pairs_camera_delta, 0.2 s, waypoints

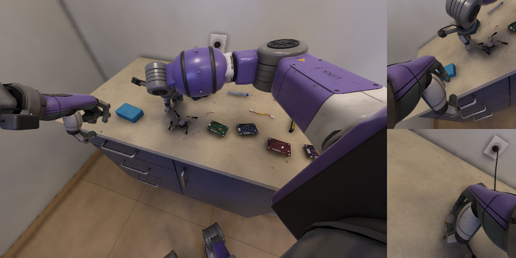R -94 -101 568, -13 58 81, 37 -73 58, 19, tips 17 23 106, 17 71 107, 6 43 75, -10 41 66. L -252 1 352, 0 62 79, -20 77 -61, 20, tips 17 -22 106, 17 -71 107, 6 -43 74, -10 -40 66. Camera 1189, 0 -62 -78

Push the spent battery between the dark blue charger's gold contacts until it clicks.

R: position x=+0 y=+5 z=+6 rotation rx=+0.3 ry=-0.2 rz=+0.1 thumb thumb_x=+0 thumb_y=+0 thumb_z=+0 index index_x=+0 index_y=+0 index_z=+0 middle middle_x=+0 middle_y=+0 middle_z=+0 ring ring_x=+0 ring_y=+0 ring_z=+0 | L: position x=+0 y=+0 z=+0 thumb thumb_x=+0 thumb_y=+0 thumb_z=+0 index index_x=+0 index_y=-1 index_z=+0 middle middle_x=-1 middle_y=+0 middle_z=+0 ring ring_x=+0 ring_y=+0 ring_z=+0
